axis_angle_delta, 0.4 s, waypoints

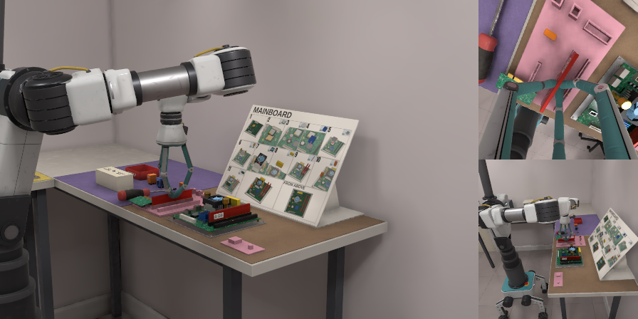R 498 -11 40, 0 0 -100, -6 -100 0, 2, tips 0 -9 198, 4 5 197, -4 5 197. Base. Camera -540 -1380 510, 67 71 -21, 73 -69 0

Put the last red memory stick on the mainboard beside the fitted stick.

position: 0.0 -0.1 3.0; gripper: 2.2; thumb: 0.0 2.2 -0.9; index: -2.1 -1.5 -1.1; middle: 2.1 -1.5 -1.1
base: 0.0 0.0 0.0
